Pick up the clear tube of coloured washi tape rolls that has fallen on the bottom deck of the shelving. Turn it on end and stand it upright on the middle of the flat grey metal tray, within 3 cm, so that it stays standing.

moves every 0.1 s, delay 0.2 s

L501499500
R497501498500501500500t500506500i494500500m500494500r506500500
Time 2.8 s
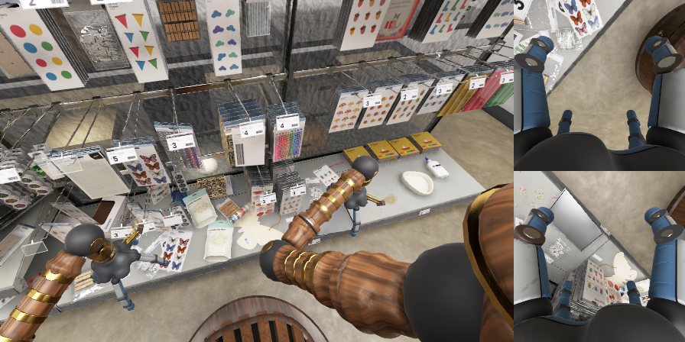C552 R597717370500600500403500475195t500390679i609500679m500609679r391500679e522663300 L397712307500600500597500525196t500610679i610500679m500390679r390500679e368646207

R492502495500503501500t500512500i489500500m500489500r511500500
R482504491501506501500i489500500m500489500r511500500 L500499499
R470506488501510501500t500509500i489500500m500489500r511500500e472494483
R462508484501513501500t500506500i489500500m500489500r511500500e462488480
R457510481501515502500t500505500i489500500m500489500r511500500e457484477
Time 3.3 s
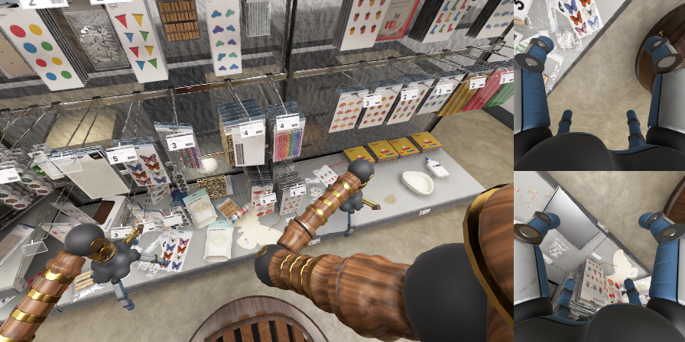C552 R590718367500600501402500482177t500402679i598500679m500598679r402500679e518663296 L397712307500600500597500525196t500610679i610500679m500390679r390500679e368646207

R454511479501516502500t500505500i489500500m500489500r511500500e456481476
R454511478501516502500t500507500i489500500m500489500r511500500e456478476
R454511478500515502500t500508500i489500500m500489500r511500500e458474476
R454511479500515502500t500508500i489500500m500489500r511500500e460472477
R454511480501516502500t500508500i489500500m500489500r511500500e462470476
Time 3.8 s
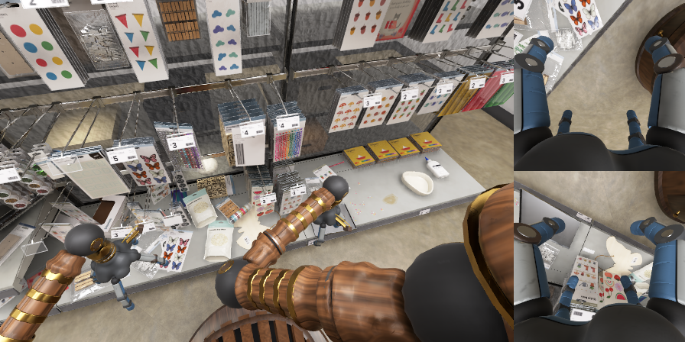C552 R566724356497600505401497511151t500411679i582500679m500582679r418500679e495653283 L397712307500600500597500525196t500610679i610500679m500390679r390500679e368646207

R454511480501516502500t500509500i489500500m500489500r511500500e465468476
R454510480500515501500t500509500i488500500m500488500r512500500e468467476
R453511480500515501500t500509500i489500500m500489500r511500500e470466477
R453512482501516502500t500509500i495500500m500495500r505500500e473465479
R453513485502517502500t500511500i496500500m500496500r504500500e476465482
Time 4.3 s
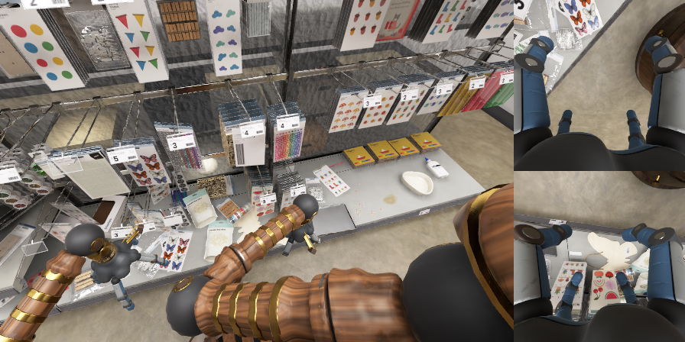C552 R540731345496600508409493540121t500425679i566500679m500566679r434500679e474636270 L398712307500600500597500525196t500610679i610500679m500390679r390500679e368646207

R453513488502517502500t500511500
R454513491501517502500t500506499i487500498m500487498r513500498
R455514495501518502500t500502500i499500500m500499500r501500500
R457515499501518502500t500505499i495500499m500495499r505500499e487472505
R459515506502517502500t500502500i505500500m500505500r495500500e493484502
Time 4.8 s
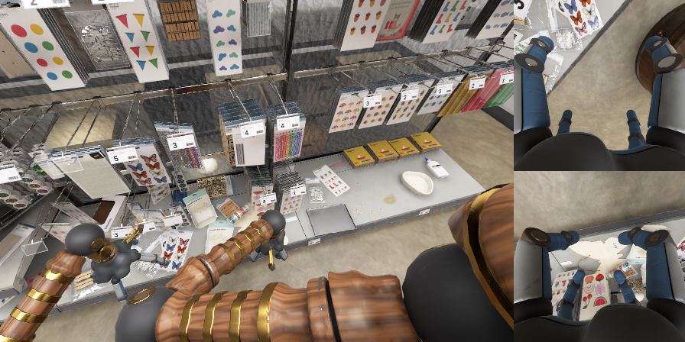C552 R514738339496599512427489568098t500438679i556500679m500556679r444500679e462618260 L398712307500600500597500525196t500610679i610500679m500390679r390500679e368646208

R461516512502517502500e501503491
R464517519502518502500e505511496
R468518526502518502500e506513508
R473518535502517502500e509518516
R479518540502515502500e510517526
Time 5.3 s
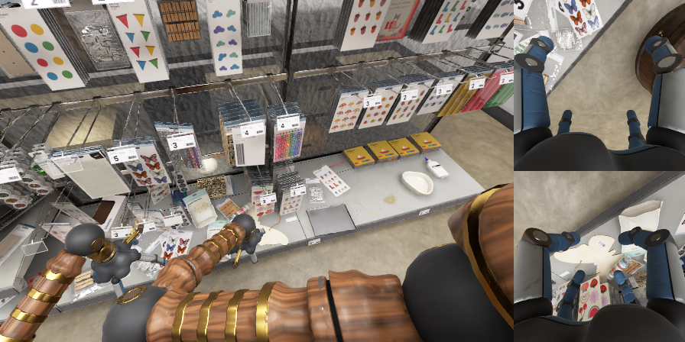C551 R492748346498599517455484588099t500441679i559500678m500559678r441500678e459613260 L398712307500600500597500525196t500610679i610500679m500390679r390500679e368647208

R484517544502514502500e510511539
R487517546502513502500e512510544
R488516547502512502500e517518538
R489516547501512502500e521520538
R490515544501512502500e522515541
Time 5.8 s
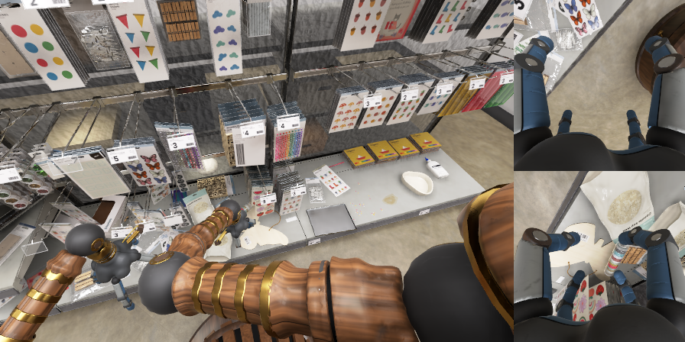C552 R481758370501598519482481597099t500441679i559500678m500559678r441500678e465620277 L398712307500600500597500525196t500610679i610500679m500390679r390500679e368646207

R490514540502511502500e522511540
R492511531502508502500
R496507520501505502500
R498502511501503501500
hold
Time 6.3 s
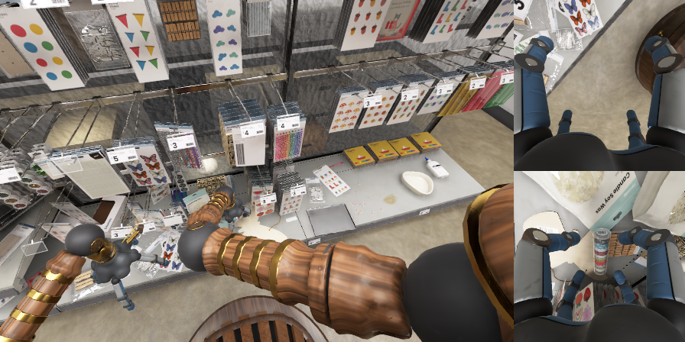C552 R476766391503598520501479598099t500441679i559500678m500559678r441500678e476628297 L398712307500600500597500525196t500610679i610500679m500390679r390500679e368646207

hold
hold
hold
hold
hold
R501499499
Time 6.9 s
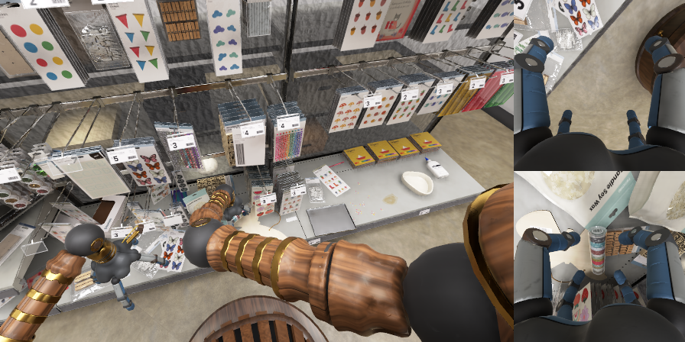C552 R475766393503598521503479598099t500441679i559500678m500559678r441500678e478629299 L398712307500600500597500525196t500610679i610500679m500390679r390500679e368646207

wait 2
R501500500
R503507503499500500500t500505500i496500500m500496500r504500500
R505515506
R506521508498500500500i496500500m500496500r504500500
R505523507498500500500
R504521505499500500500t500508498i489500498m500489498r511500498
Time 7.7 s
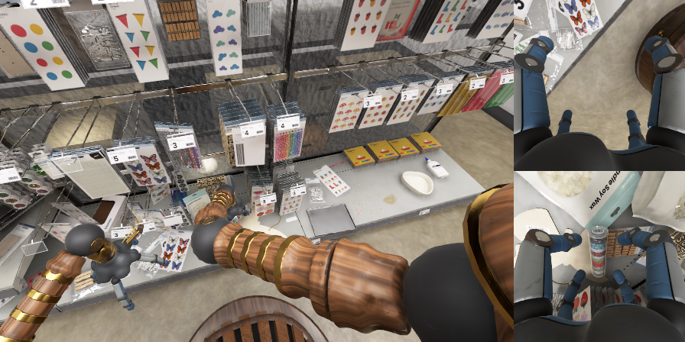C552 R477771394503598520503480598092t500445679i557500678m500556678r443500678e482631302 L398712307500600500597500525196t500610679i610500679m500390679r390500679e368646207

R502517503t500501500i499500500m500499500r501500500
R501514502500500501500t500507498i491500498m500491498r509500498
R500512501t500497501i504500501m500504501r496500501
R500507500t500497501i503500501m500503501r497500501
hold
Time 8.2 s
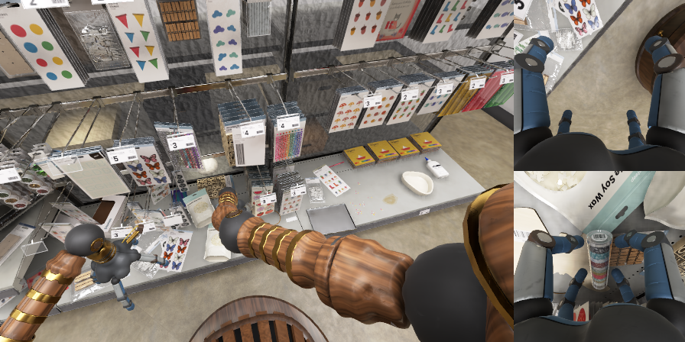C552 R478782397504598517503482598080t500450677i550500677m500550677r450500677e496640311 L398712307500600500597500525196t500610679i610500679m500390679r390500679e368646207

hold
Rt500503500i498500500m500498500r502500500
Rt500505500i496500500m500496500r504500500
hold
Rt500505500i496500500m500496500r504500500
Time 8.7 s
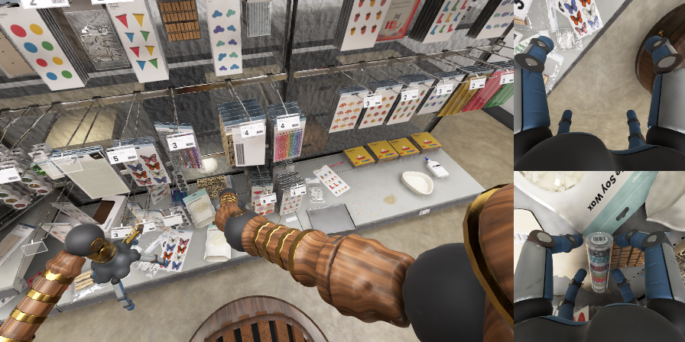C552 R478783397503598518503482598085t500448679i553500679m500553679r447500679e499641312 L398712307500600500597500525196t500610679i610500679m500390679r390500679e368646207

Rt500505500i496500500m500496500r504500500
Rt500505500i496500500m500496500r504500500
Rt500505500i496500500m500496500r504500500
Rt500505500i496500500m500496500r504500500
Rt500505500i496500500m500496500r504500500
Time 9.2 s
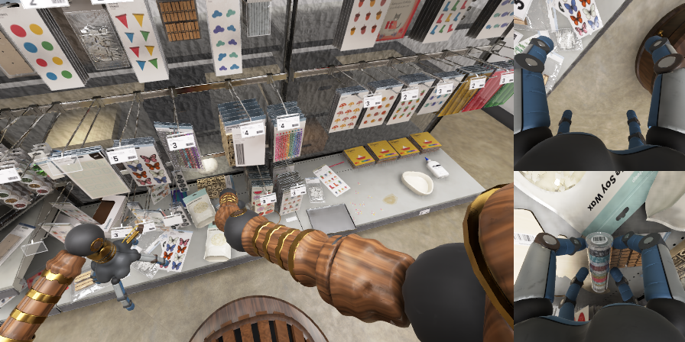C552 R478783397503598518503482598071t500456679i547500679m500547679r453500679e499641312 L398712307500600500597500525196t500610679i610500679m500390679r390500679e368646207

Rt500499500i499500500m500496500r504500500
Rt500499500i501500500m500501500r504500500
Rm500501500r504500500
R501499499t500509497i489499497m500490497r509500497
Rt500517494i478499492m500478492r519500492
Rt500522491i469499487m500470487r527500487
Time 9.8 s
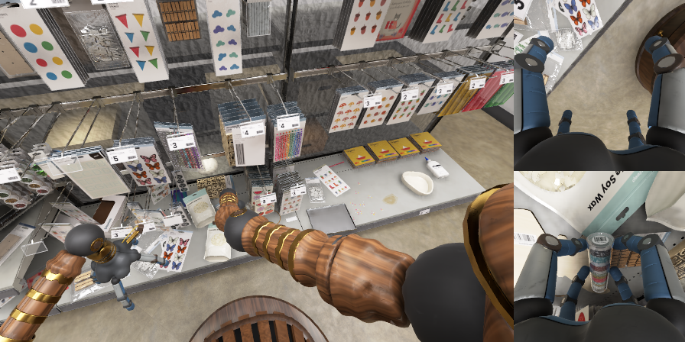C552 R478783397503598518503482598067t500458679i546501679m500544679r459500679e499641312 L398712307500600500597500525196t500610679i610500679m500390679r390500679e368646207

Rm498473488r525502488
Ri473495488m496476489r522505490
Ri474493488m494477490
Ri474492488r520507491
R500498500
R496493500500500501500
R491486501500501502500i474490488m493477490r520509491
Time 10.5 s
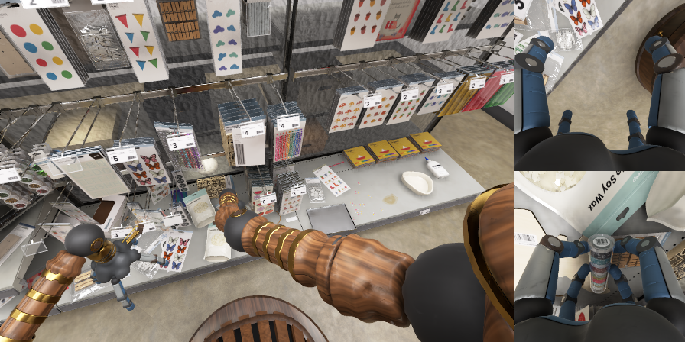C552 R478783397503598518503482598055t500464678i540504677m503538677r465496676e499642312 L398712307500600500597500525196t500610679i610500679m500390679r390500679e368646207

R486477499501503503500e475482493
R484472496501504504500e467477487
R486473486501506506500i474488488r520510491e463476479
R493477477502508508500
R497479467502509510500i474487488m492477490r520511491
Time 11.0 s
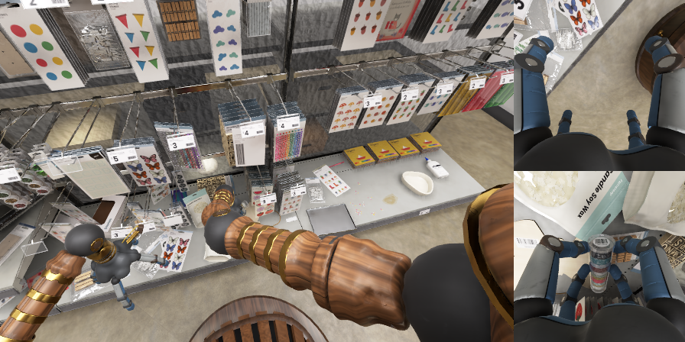C552 R471772394497598519511481598055t500463678i540504677m503538677r465497676e484631305 L398712306500600500597500525196t500610679i610500679m500390679r390500679e368646207

R500481460502510511500e468474468
R504484458503510511500m491477490r520512491e474480467
R510486461503511511500e482492463
R517488467503512512500i474486487m490477489r520513491e492509456
R524490476503512513500e503523456
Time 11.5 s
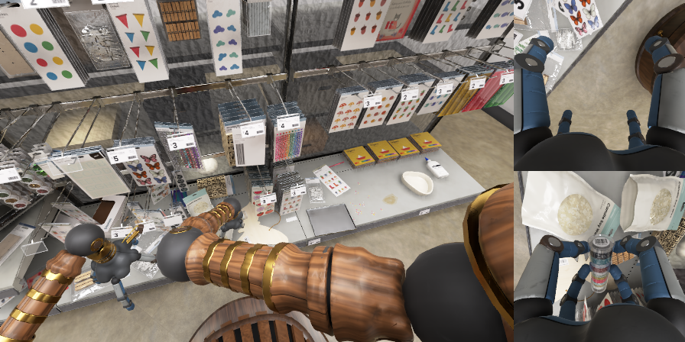C552 R470763376482595526530480593055t500463678i540504677m503538677r464497676e469620290 L398712307500600500597500525196t500610679i610500679m500390679r390500679e368646207

R532491485503512514500i474485487m489476489e509525469
R537492492503512515500e511521486
R541494496503512515500i474484487r520514490e513519497
R545496500504512514500e515520505
R548496504504512514500i474483487m488477489r520515490e517521512
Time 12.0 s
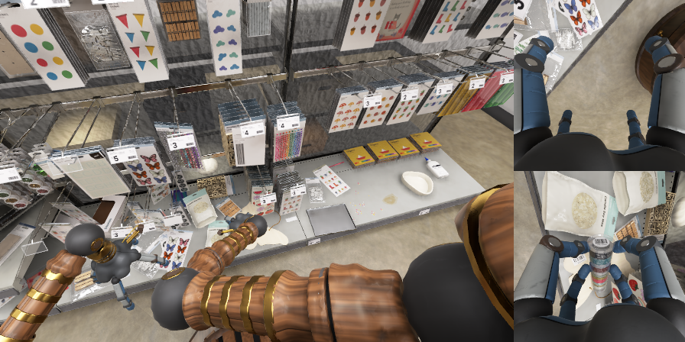C552 R486757366466586537556486582055t500463678i540503677m503538677r464497676e469629271 L398712307500600500597500525196t500610679i610500679m500390679r390500679e368646207

R549497506503512514500e520522518
R551497507503512514500e523522522
R552497509504512514500i474482487m487476489r520516490e527522524
R553498510504512514500e530523526
R553499512504512514500
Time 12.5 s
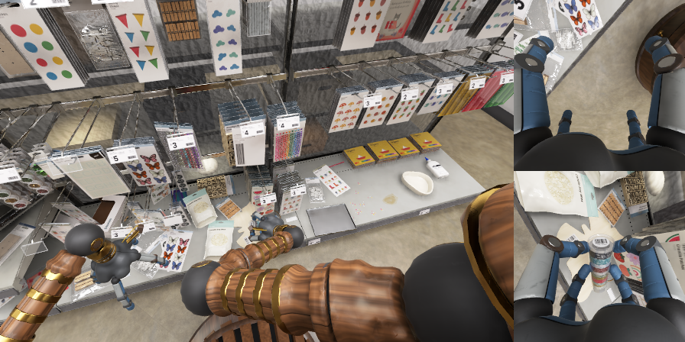C552 R512755370456573552575499566055t500463678i540503677m503538677r464497676e479639278 L398712307500600500597500525196t500610679i610500679m500390679r390500679e368646207

R553499513504512514500
R553498513503511513500
R553499513503511513500t501517492m486476489r520517490
R552499514504512513500
R553499514504512513500
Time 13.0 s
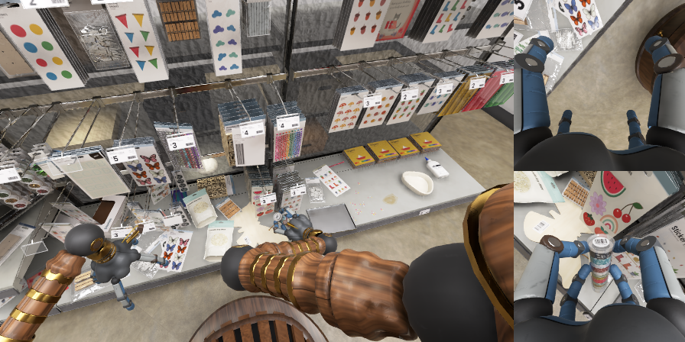C552 R541753377452557567586517548055t500463678i540503677m503538677r464498676e497652292 L397712307500600500597500525196t500610679i610500679m500390679r390500679e368646207

R553499513504512513500t501518492m485476489r521517490
R552500513503512513500
R551500513503512513500
R549500512503512512500t501517491m484476488
R546501511503512512500
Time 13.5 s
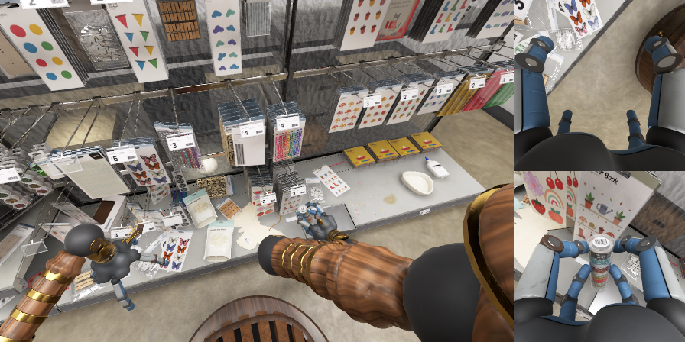C552 R570753385456540580588537530055t500463678i540503677m503538677r464498677e520661303 L397712307500600500597500525196t500610679i610500679m500390679r390500679e368646207

R543502511503511511500e539504513
R542503510503511511500
R542503511503511511500
R541507509503511511500t501517492m483476488r520517490
R536508507503510510500e536506496
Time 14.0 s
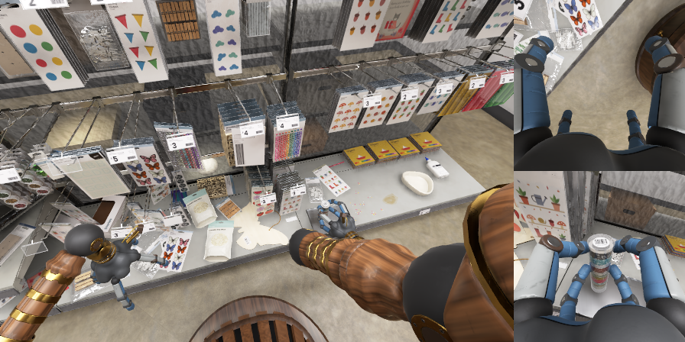C552 R595753392466526590582556515055t500463677i540503677m503538677r464498677e543664309 L397712307500600500597500525196t500610679i610500679m500390679r390500679e368646207

R525507505501508507500e524506492
R515504503500505504500e513502495
Re505500500
R501500500500501500500
hold
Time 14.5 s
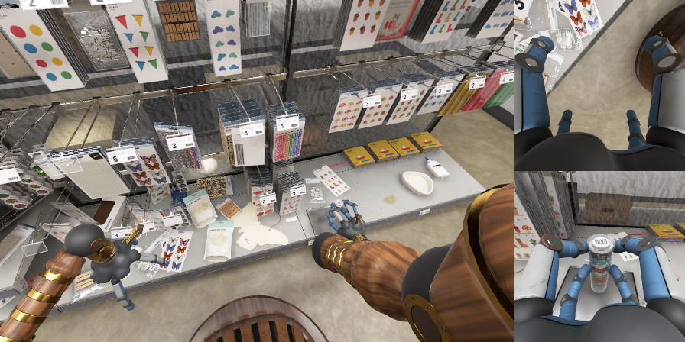C552 R610757395474519595574567507055t500463677i540503677m503538677r464498677e560667308 L397712307500600500597500525196t500610679i610500679m500390679r390500679e368646207

hold
R500506501499501500500
R500513501497501500500
R500516500
R500515499
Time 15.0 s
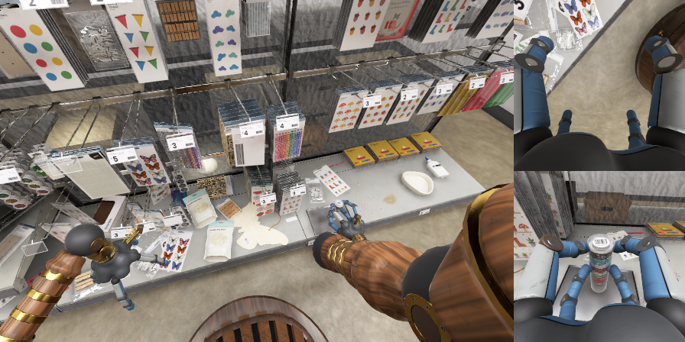C552 R610759395476520595574567505055t500463677i540503677m503538677r464498677e561667308 L397712307500600500597500525196t500610679i610500679m500390679r390500679e368646207

R500514499499500500500
R500512500
R500508499
Rt500518493i474498489m497477490r521504490
hold
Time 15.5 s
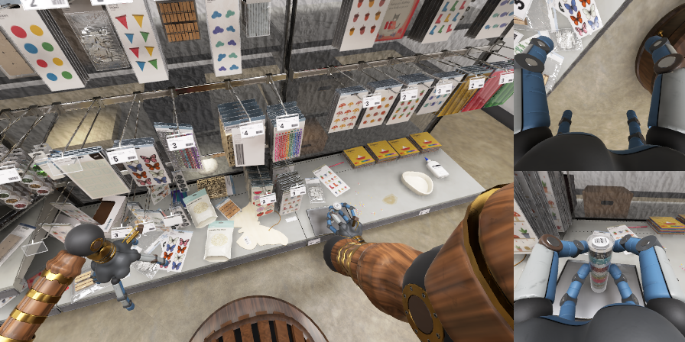C551 R610765396476521595574567504055t500462677i541502677m503537677r465496676e569668306 L397712307500600500597500525196t500610679i610500679m500390679r390500679e368647208

hold
Ri474495488m492480490r517507492
hold
R500502499t500518492i475493489m490481491r516509493
hold
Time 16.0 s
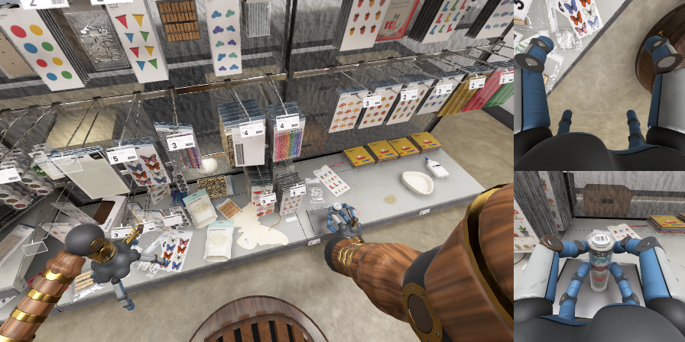C552 R610766395476521595574567504051t500463678i539504677m507534676r468493675e569668305 L397712307500600500597500525196t500610679i610500679m500390679r390500679e368646207

hold
Ri475492489m490481491r516510493
hold
hold
Ri475491489m489481491r516512493
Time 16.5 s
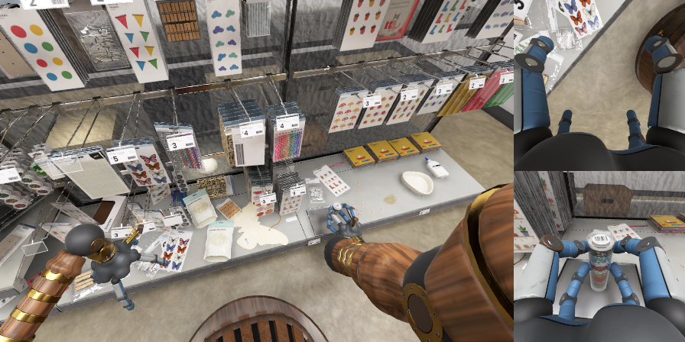C552 R610766395476522595574567504051t500463678i539504677m507534676r468493675e569668305 L397712307500600500597500525196t500610679i610500679m500390679r390500679e368646207

hold
Ri475490489m488481491
hold
hold
Ri475489488m487481491r516513492
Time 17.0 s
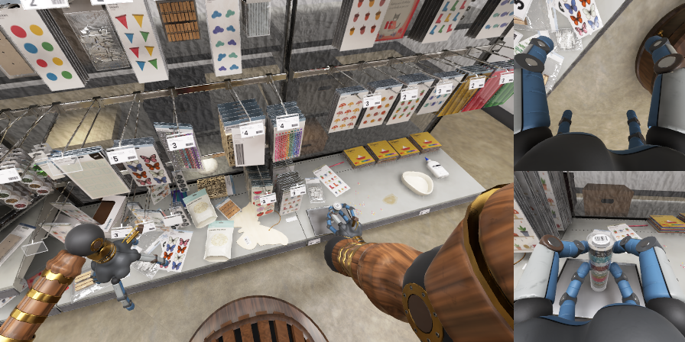C552 R610766395476522595574567504051t500463678i539504677m507534676r468493675e569668305 L397712307500600500597500525196t500610679i610500679m500390679r390500679e368646207

hold
hold
Ri475487488m486481491r516514492
hold
hold
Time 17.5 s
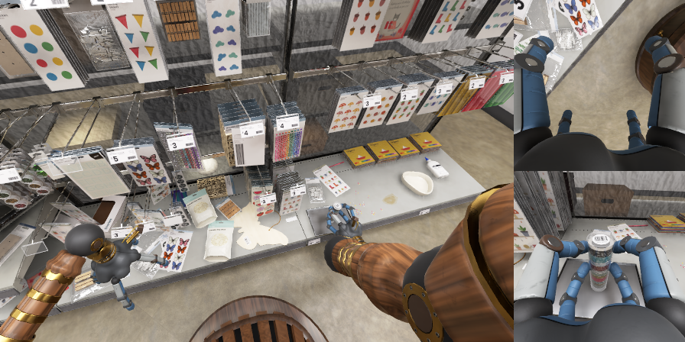C552 R610766395476522595574567504051t500463678i539504677m507534676r468493675e569668305 L397712307500600500597500525196t500610679i610500679m500390679r390500679e368646207

Rt501518491i475486488r516515493
hold
hold
R500500499t501519491i475485488m485481491r516516492
R500499499t501515493i478491490m490484493r514511494
R500499499t500506498i492496497m496494498r505504498
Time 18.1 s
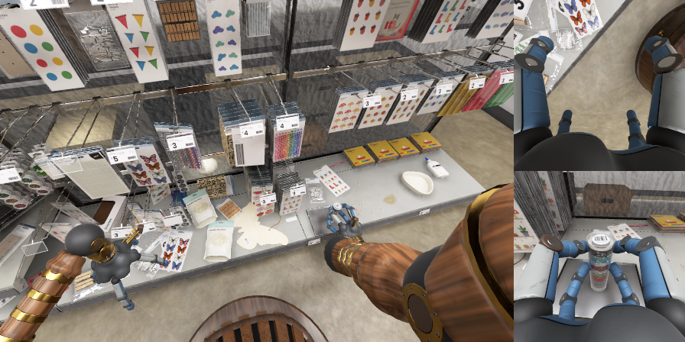C552 R610766395476522595574567504051t500463677i539503677m507534676r468493675e569668305 L397712307500600500597500525196t500610679i610500679m500390679r390500679e368646207

R500499499t500499500i501500500m501500500r500499500
Rt500498500m500501500r499500500
Rt500498500i502499500m499501500r498500500
Rt500498500i502498500m499502500r497501500
Rt500495500i505498500m498506500r493502501
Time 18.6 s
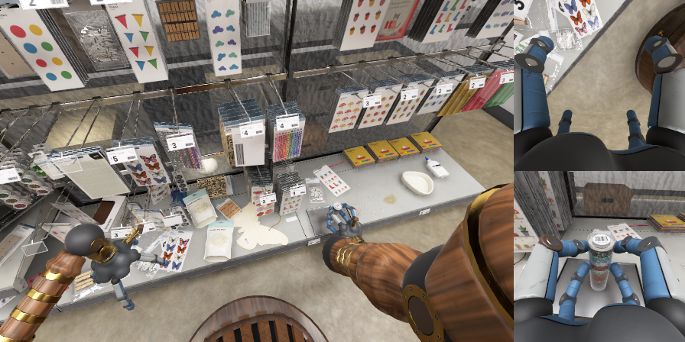C552 R610766395476522594574567503055t500461678i541505677m508536676r467492675e568668305 L397712307500600500597500525196t500610679i610500679m500390679r390500679e368646207

Rt500488501i512496501m495515502r484505503
Rt500488501i512496501m494514502r485506503
Rt500493501i506497501m495510502r489505502
Rr495503501
Rr498502501
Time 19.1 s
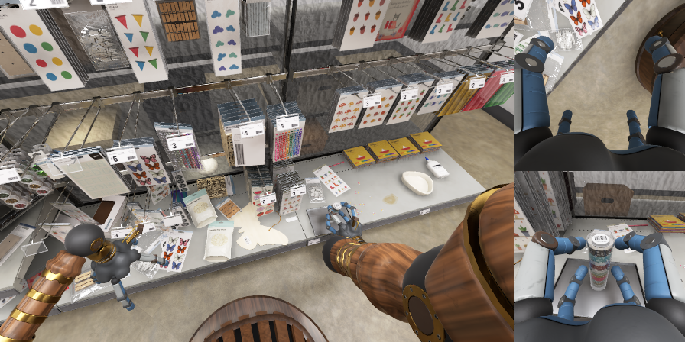C552 R610766395476522594574567504077t500450679i551501678m503547678r454496678e568668305 L397712307500600500597500525196t500610679i610500679m500390679r390500679e368646207

Rt500498500i501500500m499503500r496501500
R501499496t500492500i507500500m499509500r491501500
R503498490t500487500i512500500m499513500r487500500
R505497482i511500500
R506496476m500507500r493500500
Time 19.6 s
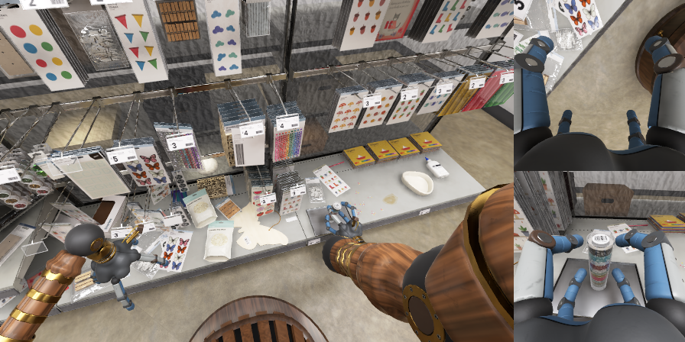C552 R610766394476522594574567503088t500446679i554500679m500553679r446500679e568668305 L397712307500600500597500525196t500610679i610500679m500390679r390500679e368646207

R507494473
R508493472
R508490469
R509487466e491503493
R509485467e493502495
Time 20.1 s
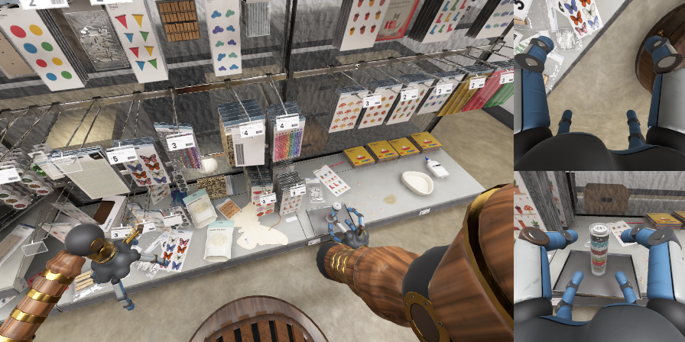C552 R613763381476523594575567503109t500435679i564500679m500564679r436500679e563670301 L397712307500600500597500525196t500610679i610500679m500390679r390500679e368646207

R508486471e494502495
R505489479e497503497
R503493487
R502497494
hold
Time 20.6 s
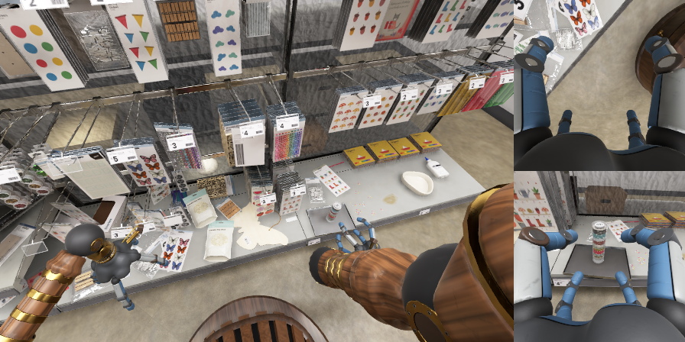C552 R617756365476523594575567503110t500435679i564500679m500564679r435500679e557671298 L397712307500600500597500525196t500610679i610500679m500390679r390500679e368646207

hold
hold
hold
hold
hold
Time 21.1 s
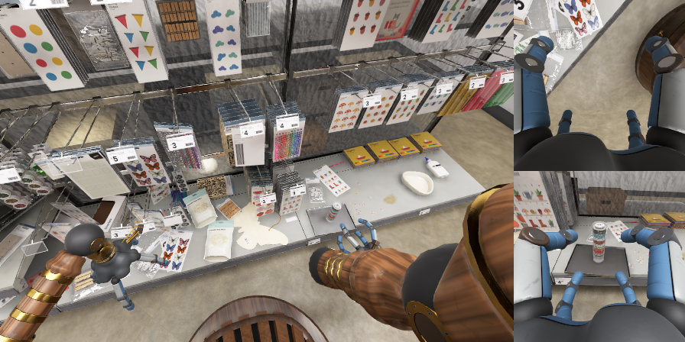C552 R618756364476522594574567503110t500435679i564500679m500564679r435500679e557671298 L397712307500600500597500525196t500610679i610500679m500390679r390500679e368646207

hold
hold
hold
hold
hold
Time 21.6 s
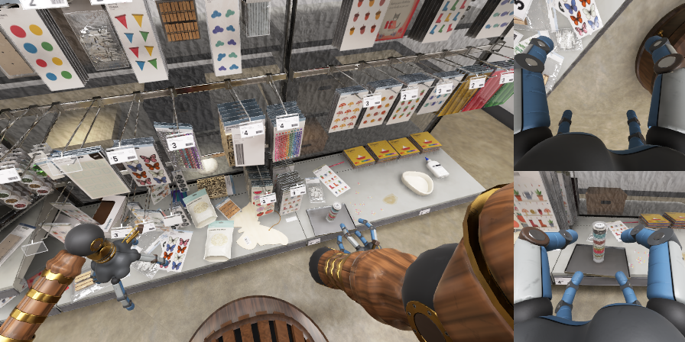C552 R618756364476522594574567503110t500435679i564500679m500564679r435500679e557671298 L397712307500600500597500525196t500610679i610500679m500390679r390500679e368646207

done
